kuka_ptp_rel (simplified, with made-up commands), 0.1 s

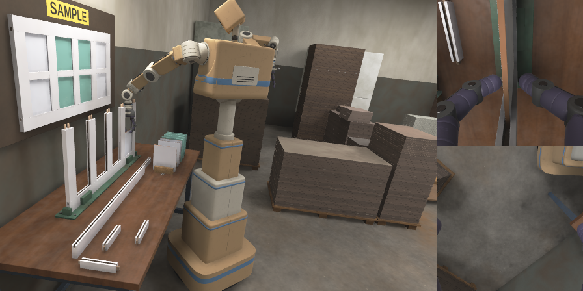R joints 116 2 71 133 83 30 38, 171 -497 1297, 0 0 -100, 0 100 0, 126, tips 0 -74 146, 0 74 147. L joints 66 22 -137 19 -41 39 -16, 441 450 934, -4 -3 -100, 66 75 -5, 16, tips 0 17 146, 0 -16 147. Torso joints 751. Base. Camera -1280 1070 1453, 74 -60 -30, -60 -80 11

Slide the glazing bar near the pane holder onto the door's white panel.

L: PTP_REL {A1 3.01, A2 3.98, A3 7.06, A4 6.90, A5 -5.54, A6 -7.11, A7 -4.02}
L: GRIP(15.8)
